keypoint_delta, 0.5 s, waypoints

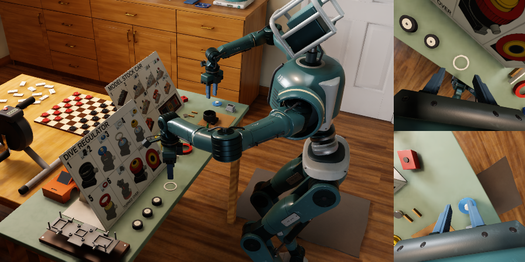R 79 1039 1940, -1 100 0, 72 1 70, 34. L -88 1005 1290, 1 100 0, 1 0 100, 62. Base. Camera 1090, 0 54 84, 100 -1 0

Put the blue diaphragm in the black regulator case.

R529529495501501499501501499 L500500500 B500500500
